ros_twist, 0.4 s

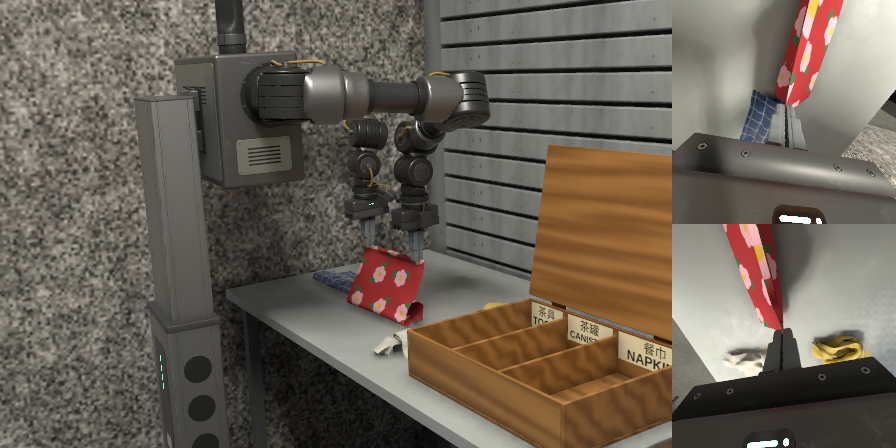R 443 -89 161, 2 1 -100, 99 15 2, 1. L 412 109 160, 2 1 -100, -99 -15 -2, 2. Base. Camera -468 -1693 639, 39 90 -21, 91 -41 -6

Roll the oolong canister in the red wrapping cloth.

right_twist: {linear: {x: 0.121, y: 0.019, z: -0.069}, angular: {x: -0.06, y: 0.29, z: 0.00}}
right_gripper: {position: 0.000}
left_twist: {linear: {x: 0.120, y: 0.019, z: -0.068}, angular: {x: -0.05, y: 0.27, z: -0.02}}
left_gripper: {position: 0.000}
cmd_vel: {linear: {x: 0.000, y: 0.000}, angular: {z: 0.000}}
